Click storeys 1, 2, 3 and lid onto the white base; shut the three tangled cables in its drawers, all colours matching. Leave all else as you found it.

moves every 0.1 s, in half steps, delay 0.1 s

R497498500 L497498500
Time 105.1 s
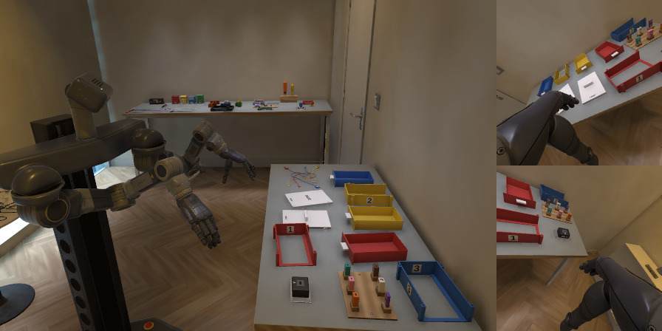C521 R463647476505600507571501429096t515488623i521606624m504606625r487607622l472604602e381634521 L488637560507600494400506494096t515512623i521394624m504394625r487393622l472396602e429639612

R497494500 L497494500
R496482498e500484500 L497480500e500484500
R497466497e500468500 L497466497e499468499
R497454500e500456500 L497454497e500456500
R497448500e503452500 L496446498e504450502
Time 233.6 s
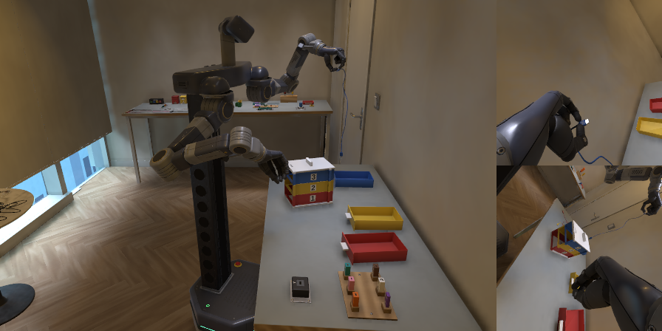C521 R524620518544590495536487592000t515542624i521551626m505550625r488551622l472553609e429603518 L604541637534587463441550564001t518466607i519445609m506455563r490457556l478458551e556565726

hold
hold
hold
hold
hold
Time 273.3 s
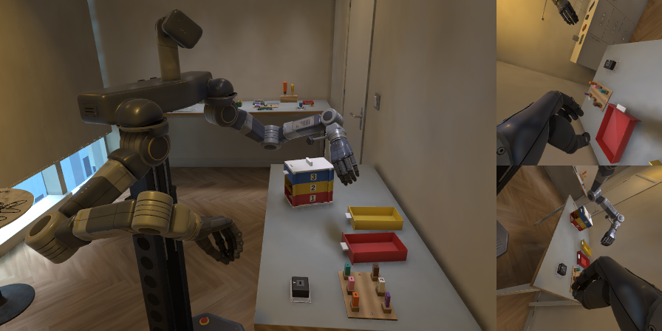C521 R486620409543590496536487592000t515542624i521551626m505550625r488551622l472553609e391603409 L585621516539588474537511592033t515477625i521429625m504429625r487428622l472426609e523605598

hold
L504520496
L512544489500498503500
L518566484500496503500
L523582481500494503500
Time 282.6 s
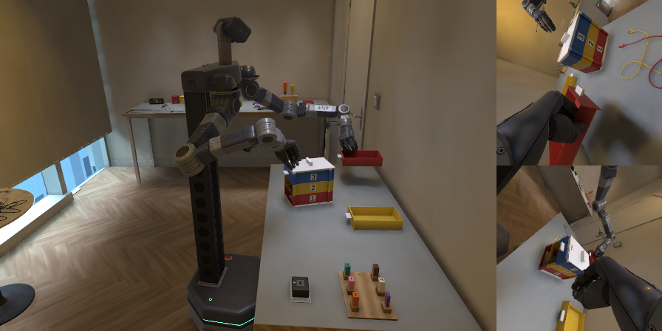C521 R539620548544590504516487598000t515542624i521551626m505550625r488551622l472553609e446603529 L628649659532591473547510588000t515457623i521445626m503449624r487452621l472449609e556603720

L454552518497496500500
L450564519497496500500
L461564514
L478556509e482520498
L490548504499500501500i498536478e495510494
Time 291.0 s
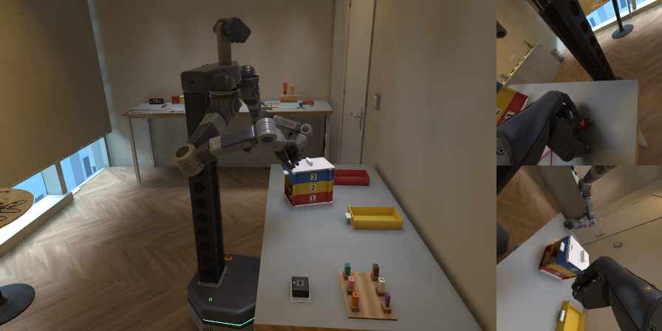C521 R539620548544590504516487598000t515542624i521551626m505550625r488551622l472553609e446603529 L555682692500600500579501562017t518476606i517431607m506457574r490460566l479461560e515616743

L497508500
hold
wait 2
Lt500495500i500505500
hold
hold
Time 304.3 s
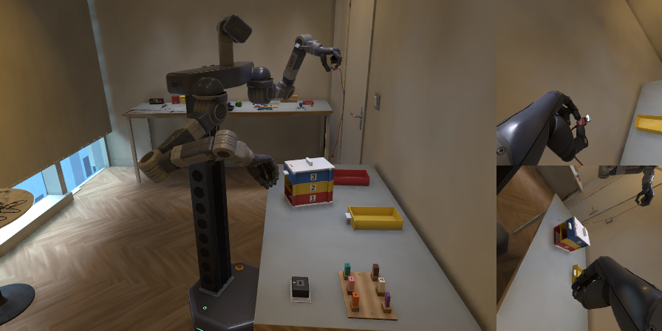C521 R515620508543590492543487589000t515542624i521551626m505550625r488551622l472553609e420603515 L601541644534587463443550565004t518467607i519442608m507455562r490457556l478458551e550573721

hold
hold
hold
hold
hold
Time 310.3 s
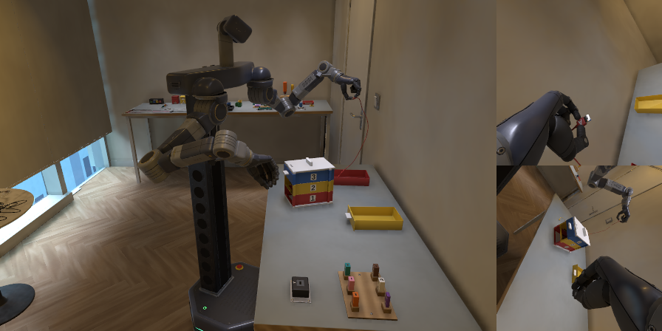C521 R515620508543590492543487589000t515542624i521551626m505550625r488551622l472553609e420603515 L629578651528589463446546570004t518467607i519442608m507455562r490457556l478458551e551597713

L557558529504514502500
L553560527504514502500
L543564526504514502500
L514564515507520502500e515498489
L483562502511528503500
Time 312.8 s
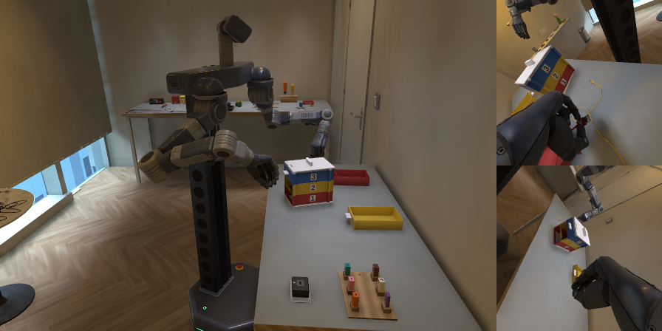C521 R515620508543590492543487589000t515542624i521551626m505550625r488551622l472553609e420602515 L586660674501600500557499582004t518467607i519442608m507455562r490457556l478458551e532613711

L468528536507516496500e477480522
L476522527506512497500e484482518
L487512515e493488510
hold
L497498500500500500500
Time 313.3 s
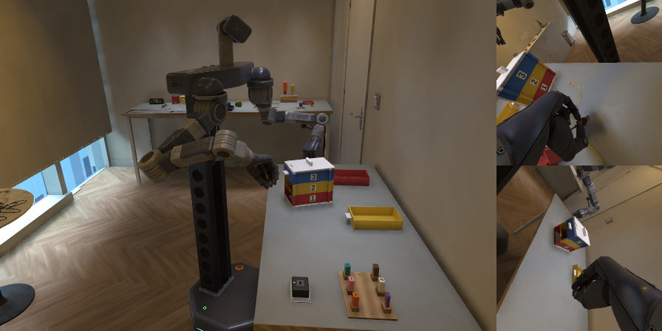C521 R515620508543590492543487589000t515542624i521551626m505550625r488551622l472553609e420603515 L580666681505600505566493575004t517467607i519441608m507455562r490457556l478458551e526608715

hold
hold
hold
hold
hold
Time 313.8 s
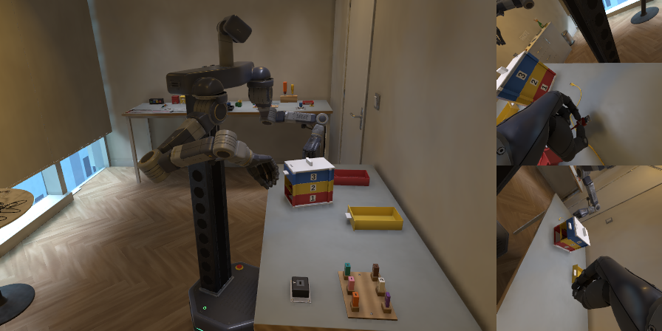C521 R515620508543590492543487589000t515542624i521551626m505550625r488551622l472553609e420603515 L580666681505600505566493575004t517467607i519441608m507455562r490457556l478458551e526608715

hold
L514498501503506497500
L531498498506514495500
L547496495506522492500
L557494494507526490500
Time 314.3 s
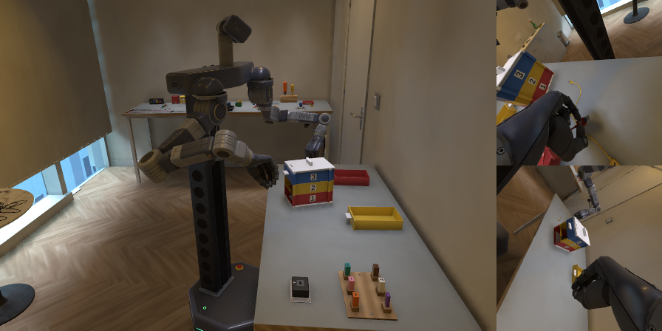C521 R515620508543590492543487589000t515542624i521551626m505550625r488551622l472553609e420602515 L584666681507600507570490571004t517467607i519441608m507455562r490457556l478458551e530607715

L562496494509528489500
L564498492509530489500
L558498492507530490500e563474485
L551498491505532490500
L550500489502534490500
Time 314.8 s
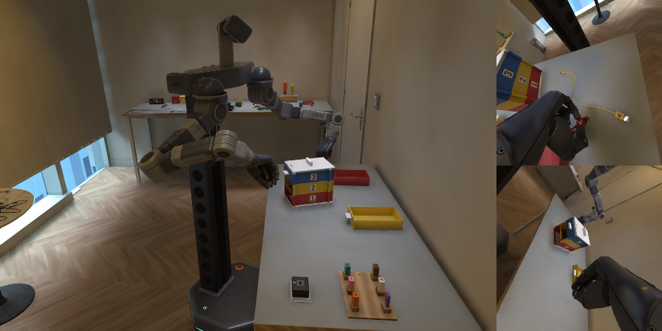C521 R515620508543590492543487589000t515542624i521551626m505550625r488551622l472553609e420603515 L603666678519598510586478546004t517467607i519441608m507455562r490457556l478458551e548601712

L550500489503534492500
L550502486503534492500
L550504483503534492500
L549504479502534490500
L549504473500534492500
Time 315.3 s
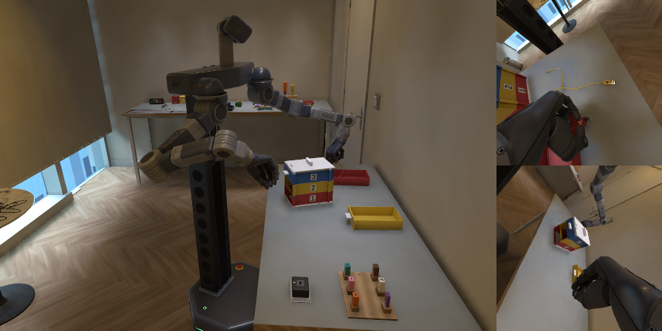C521 R515620508543590492543487589000t515542624i521551626m505550625r488551622l472553609e420603515 L618666674529596504594470515004t517467607i519441608m507455562r490457556l478458551e561597705

L548504469500532492500e541484465
L545506463500530492500e538486462
L538506459500530492500e533492462
L531506454502528490500
L520508451505524490500
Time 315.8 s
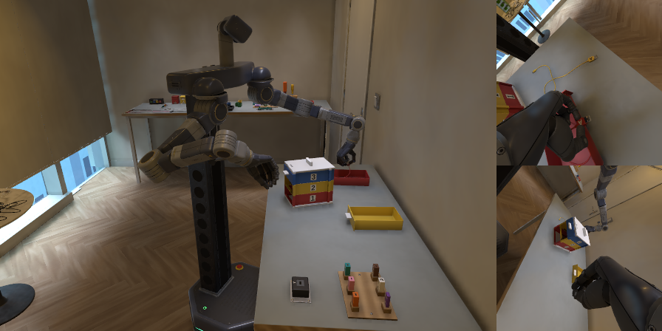C521 R515620508543590492543487589000t515542624i521551626m505550625r488551622l472553609e420603515 L631668664536593495592463486004t517467607i519441608m507455562r490457556l478458551e572594695

L510510449504520493500
L506516456504514496500
L503524468503508500500
L502528479500504503500
L500528489498500504500
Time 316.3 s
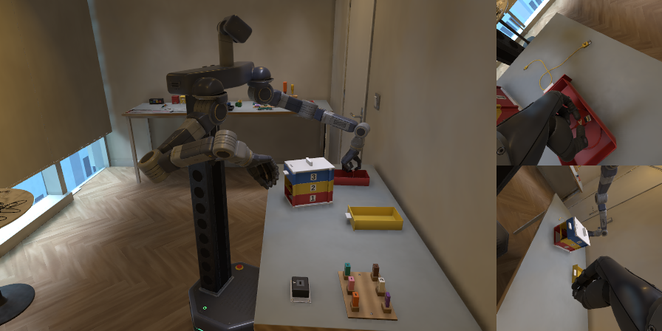C521 R515620508543590492543487589000t515542624i521551626m505550625r488551622l472553609e420603515 L634672652539592493588461472004t517467607i519441608m507455562r490457556l478458551e577595685

L499516496
hold
hold
Lt500495497i501507496
Lt500498499i500503499
Lt500501500i500499500
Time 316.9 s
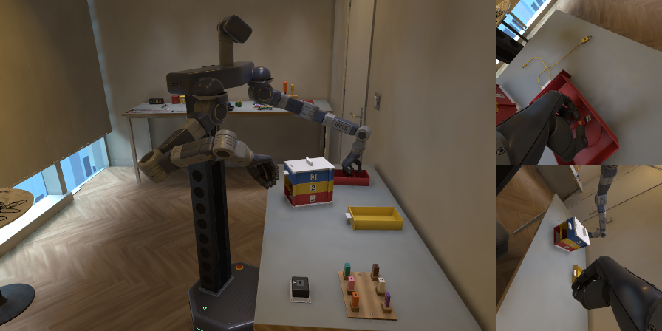C521 R515620508543590492543487589000t515542624i521551626m505550625r488551622l472553609e419603515 L634676651537593492588462472004t517467607i519441608m507455562r490457556l478458551e578597682

L499500501t500502500i500498500
Lt500504500i500496500
Lt500506500i500493500m500500501r500501501l500500501
Lt500503500i499494500m500501506r500502504
Li499496499m500500507l501502505
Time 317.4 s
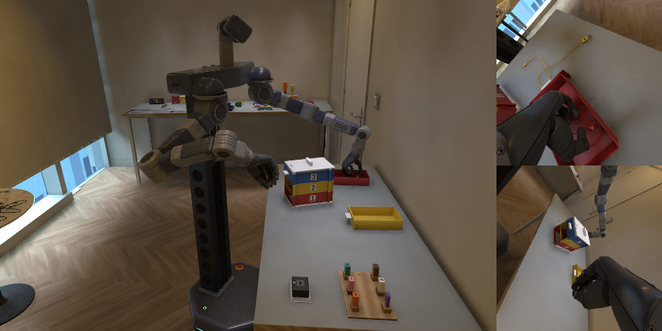C521 R515620508543590492543487589000t515542624i521551626m505550625r488551622l472553609e420603515 L634676651537593492588462472012t517473607i518436609m507455563r490457556l478458552e577597682

Li499499499m500500506r500501506l500501503
Lm500500506l501503504
L499496501m500501505l501502503
L499478501r500500502
L497460500r500500502l500500502
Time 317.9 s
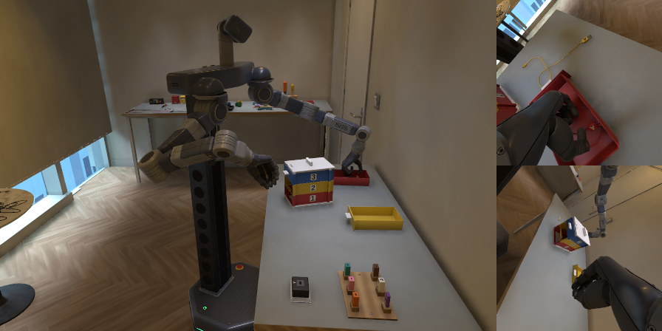C521 R515620508543590492543487589000t515542624i521551626m505550625r488551622l472553609e420603515 L634676651537593492588462472012t517473607i517434608m507456573r490459563l479462557e578597682

L494454500500498500500r500500502
L490456501500494503500r500500502e505478512
L487464498498484507500l500499501
L487474498497474511500r500501501
L485478498497470514500
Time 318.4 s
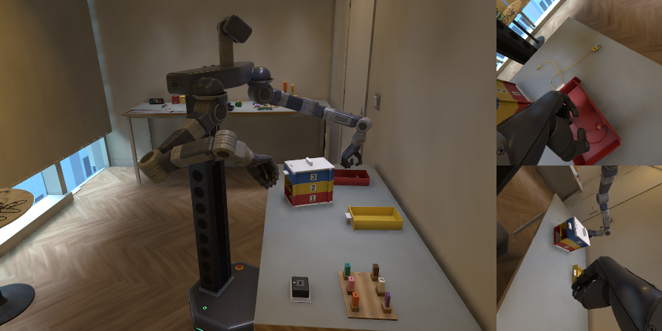C521 R515620508543590492543487589000t515542624i521551626m505550625r488551622l472553609e420603515 L633665651535593494591464478012t517473607i517434608m507457574r490459566l479461559e578592685

L482476498497468514500
L479476498495468513500
L479478498495468513500
L479478498497468514500
L479478498497468514500
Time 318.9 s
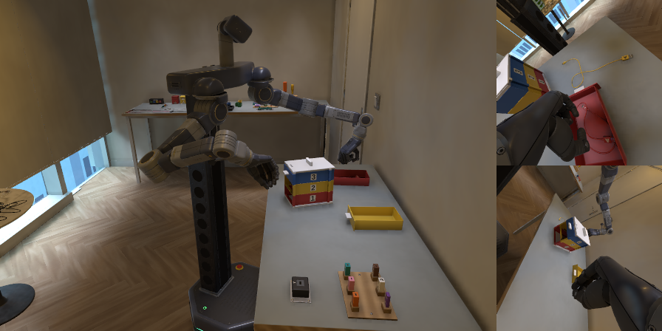C521 R515620508543590492543487589000t515542624i521551626m505550625r488551622l472553609e420603515 L627659650522597500597478511012t517473607i517434608m507457574r490460566l479461559e578592686

L479478498497468514500e495498510
L479478498497468514500
L479478498495468513500
L479480498495468513500
L480480499497468514500
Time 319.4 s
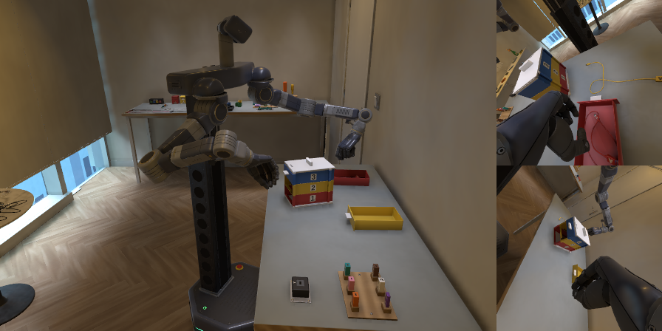C521 R515620508543590492543487589000t515542624i521551626m505550625r488551622l472553609e420603515 L621653649509600501591491541012t517473607i517434608m507457574r490460566l479461559e576593689

L480480499495472513500
L486486499497480508500
L490492501500486506500
L494494500
L497496500499498501500
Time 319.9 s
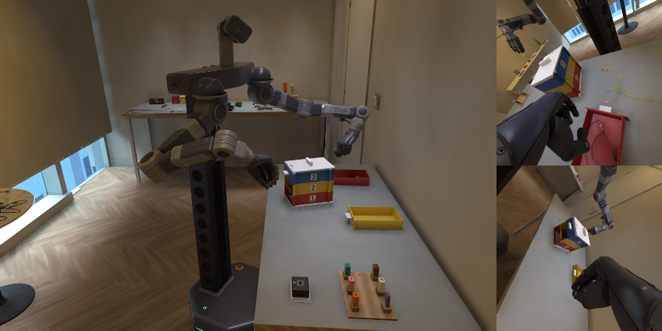C521 R515620508543590492543487589000t515542624i521551626m505550625r488551622l472553609e420603515 L617649649500600501581499559012t517473607i517434608m507457574r490460566l479461559e573595692

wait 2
L499500501
hold
Lt500500501i500499502m500500501
Lt501506508i499491511m499499512r500501505l501501501
Lt501520516i500476517m498490532r499498525l502503513
Lt500531516i502468514m498462547r496473550l499491538
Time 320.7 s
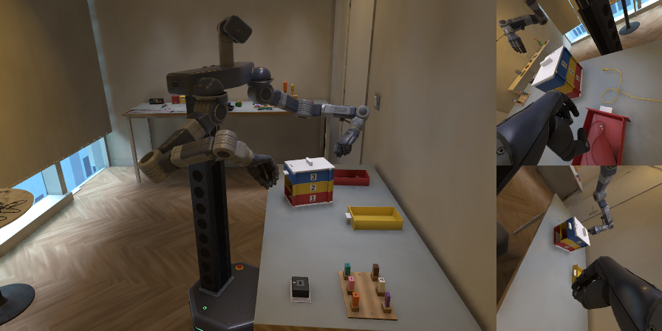C521 R515620508543590492543487589000t515542624i521551626m505550625r488551622l472553609e420603515 L617649648500600500581500559013t517473607i517433609m507457575r490460566l479461559e573596692

Lt498532508i504474506m498441538r496443549l493459547
Lt497521501i504488500m500455519r498441530l491435529
Lt498510498i503494498m500473502r501463508l494446506
Lm500488499r501483498l498472493
Lr500491498l500490495
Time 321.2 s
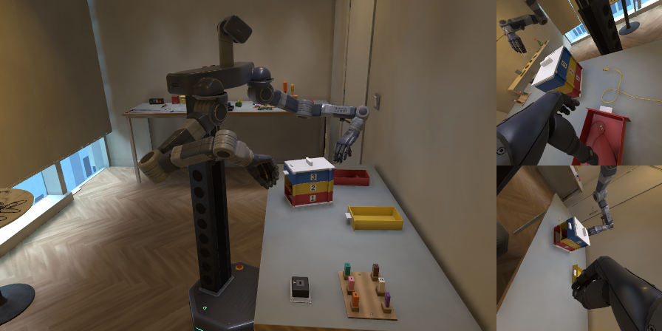C521 R515620508543590492543487589000t515542624i521551626m505550625r488551622l472553609e420603515 L617649648500600500581500559095t516511623i521400626m504402626r487403624l471405607e573596692

Lr500493498
Lt499494501i500499500m500503500r500501499l500503502
L497500506497496497500t499484501i500508499m500512500r500512500l501509504
L497502511492490494500t500484501i500509500m500512500r500512500
L496502520486484491500t500487500i500510499m500512500r500512500l501507503
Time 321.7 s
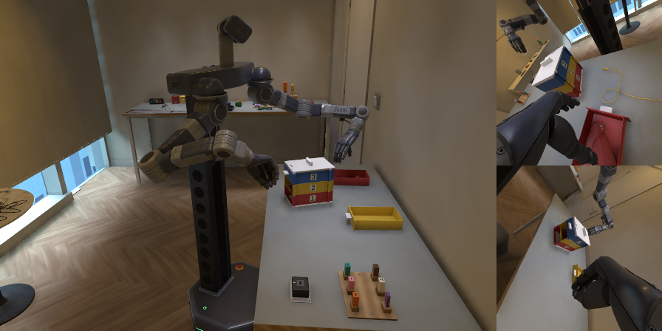C521 R515620508543590492543487589000t515542624i521551626m505550625r488551622l472553609e420603515 L617649649500600499580500560091t515505624i521401626m504398625r487399622l472402606e572596693

L495504527483480488500t500487500i500510500m500512500r500512500l500511502e459518538
L495504530482478487500t500486500i500511500m500512500r500512500l500517502
L495506530481476488500t500486500i500512500m500512500r500512500
L496508528479476487500t500490500i500511500m500512500r500512500l500510500
L495510527479476487500t500498500i500510500m500511500r500510500l500504500
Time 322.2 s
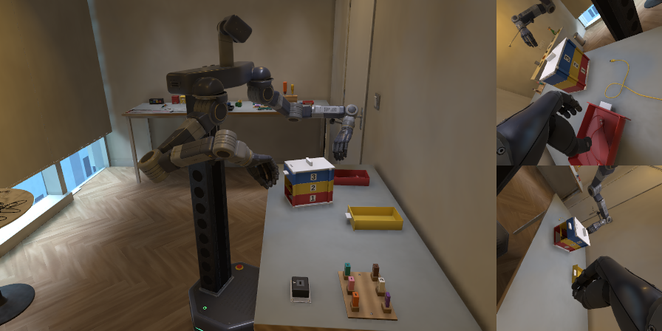C521 R515620508543590492543487589000t515542624i521551626m505550625r488551622l472553609e420603515 L617651655513598485567503574050t515483624i521419626m504418625r487418622l473421609e560602702

L495510524479476487500t500499500i500505500m500505500r500505500l500503500
L495512521479476487500t500501500i500501500m500499500r500503500
L495520521483480488500t500495499i500502499m500500499
L495528521489486491500t500501500i500501500m500501500
L498532515493492496500t500496500i500504500m500502500e480514499
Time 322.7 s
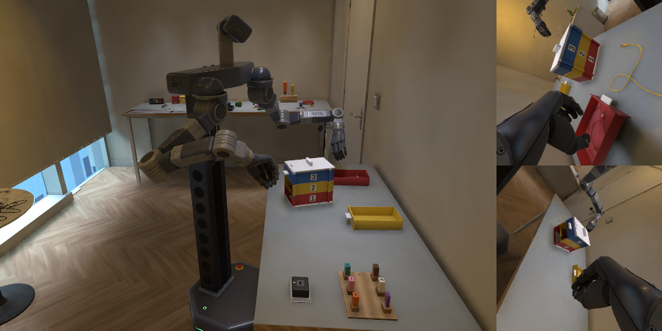C521 R515620508543590492543487589000t515542624i521551626m505550625r488551622l472553609e420602515 L617654660528592472551510586038t515479624i521427626m504426625r487428622l472426609e544613705

L500532508t501492499i500506500m500503500
L498522504t500499500i500501500m500500501
Li500498500m500501500
hold
hold
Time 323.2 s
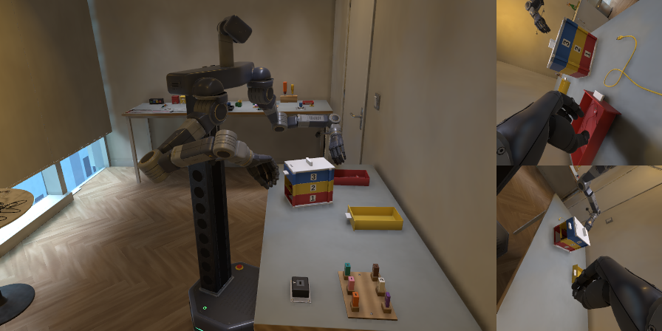C521 R515620508543590492543487589000t515542624i521551626m505550625r488551622l472553609e420603515 L617661663532590470547513587031t515475624i521431625m504428626r487429622l472426609e541615705

L499500501
L499500501
hold
hold
L497518500t500496500i500505500m500504500r500505500l500505500
L497538500
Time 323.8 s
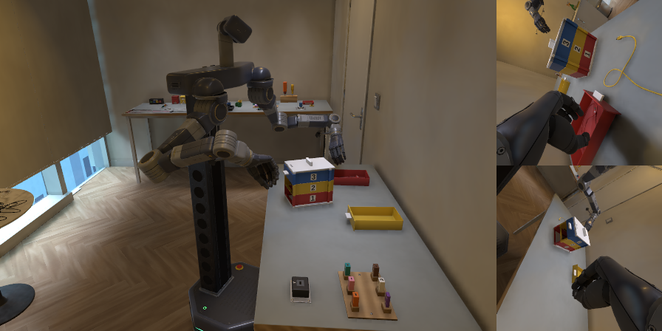C521 R515620508543590492543487589000t515542624i521551626m505550625r488551622l472553609e420603515 L617661663532590470547512587033t515477624i521429625m504429625r487429622l472426609e541615705

L499550499t500496500i500505500m500504500r500505500l500505500
L499552499t500497500i500505500m500505500r500505500l500505500
L497546500t500497500i500505500r500505500l500505500
L497534500t500497500i500505500m500505500r500505500l500505500
L497518500t500496500i500505500m500505500r500505500l500506500
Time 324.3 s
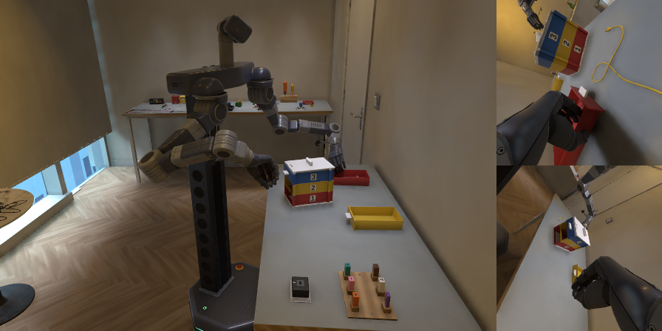C521 R515620508543590492543487589000t515542624i521551626m505550625r488551622l472553609e420603515 L617674663532590470547513587020t515472624i521437625m504436625r487436622l472434609e542619701

Li500505500m500505500r500505500l500506500
Lt500496500i500505500m500505500r500505500l500506500
L499498501t500496500i500506500m500505500r500505500l500506500
Lt500496500i500506500m500505500r500505500l501506500
Lt500496500i500506499m500505500r500505500
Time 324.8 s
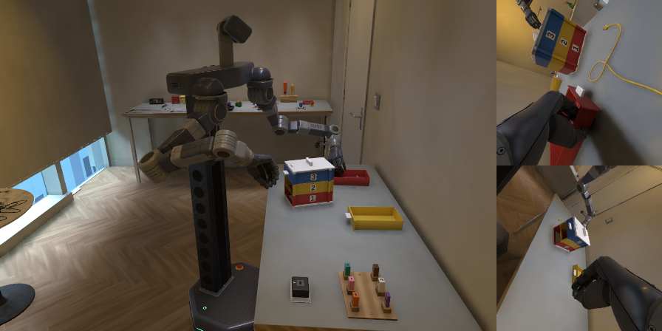C521 R515620508543590492543487589000t515542624i521551626m505550625r488551622l472553609e420603515 L617676663532590470547513587006t515466624i521445626m504444625r487445622l472444610e542619700

Lt500496500i500504499m500505500
Lt500491497i499506498m500502499r500505500l500504500
Lt503471486i498517492m500506496
Lt507456472i497527485m501510493
Lt507454468i496531482m501511493
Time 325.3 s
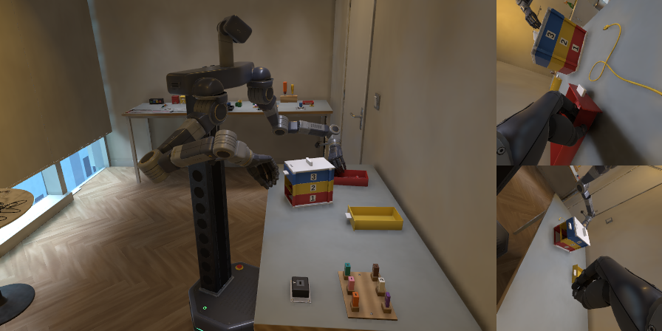C521 R515620508543590492543487589000t515542624i521551626m505550625r488551622l472553609e420603515 L617676663532590470547513588000t516461623i524448626m504449624r487450622l472450610e542619700

Lm501513493r502511494
Li495531482m500514492
Li496532481
L500498500i496534480m501512493r502507497
hold
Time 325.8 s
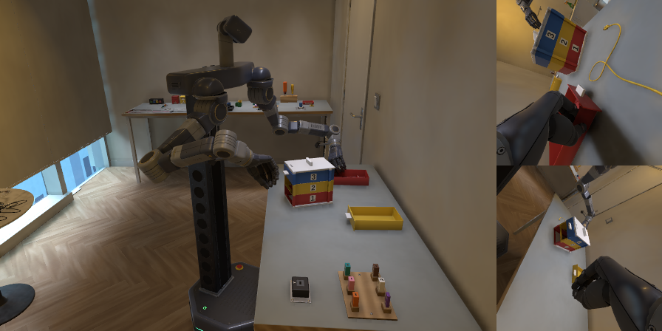C521 R515620508543590492543487589000t515542624i521551626m505550625r488551622l472553609e420603515 L617676663532590470547513587000t516459623i521447626m503450623r487453621l472451610e542619700

hold
hold
L497480500e500492508
L496460498e497488514
L483454491500506500500
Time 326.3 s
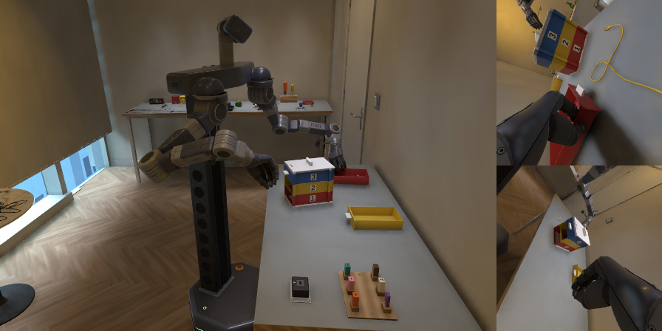C521 R515620508543590492543487589000t515542624i521551626m505550625r488551622l472553609e420603515 L617673663532590470547512588000t517460623i521448626m507450624r487454621l472451610e542618701

L465458478500512500500
L452468466499516501500
L442478458499520501500
L450486464500518500500
L468492478500512500500r503507496e489504502
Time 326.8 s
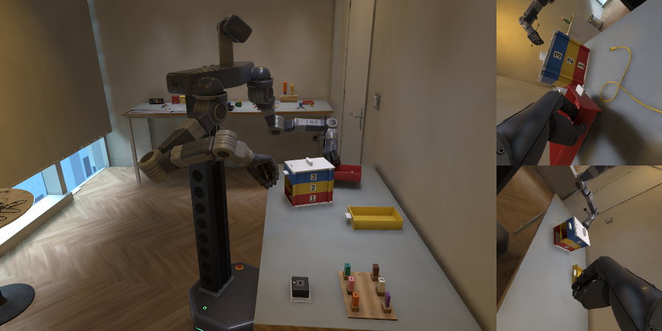C521 R515620508543590492543487589000t515542624i521551626m505550625r488551622l472553609e420602515 L607665656528590467557512581000t517460623i521448626m507450624r487454621l472451610e536619702

L483496491e496498504
hold
L497498500
hold
hold
